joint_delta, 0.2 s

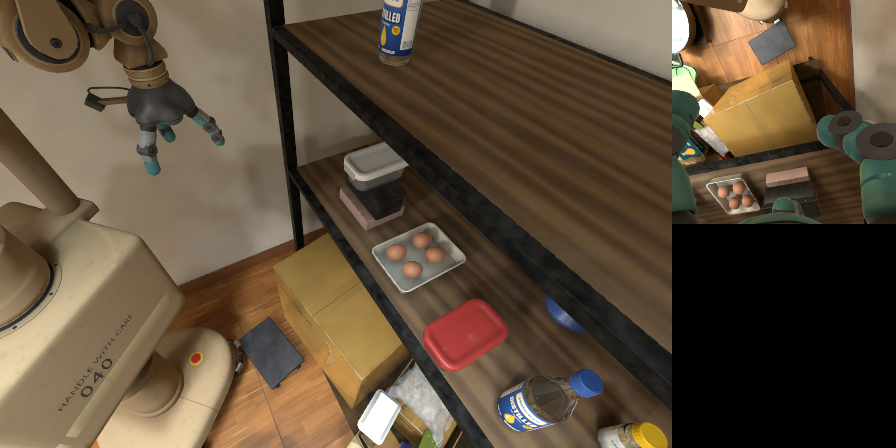R joints -63 -1 127 0 90 -27, 199 324 309, 0 0 -100, 0 100 0, 105, tips 0 -75 120, 33 19 119, -65 38 120. Torso joints 148. Camera 628 -85 680, -16 62 -77, 96 28 3

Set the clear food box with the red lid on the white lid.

R500494491500500500501t500500500i500500500m500500500 T476
